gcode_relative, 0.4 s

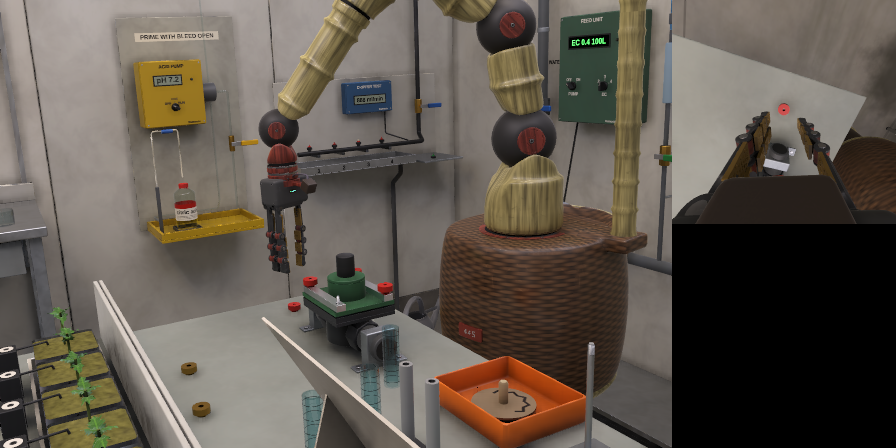R 420 -309 116, -1 2 -100, -99 -15 1, 44. Camera 1183 867 513, -59 -78 -23, -79 61 -5

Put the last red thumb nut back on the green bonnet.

G91 G1 X-0.5 Y0.8 Z-51.7 A0.4 B-0.2 C20.7 S43.9
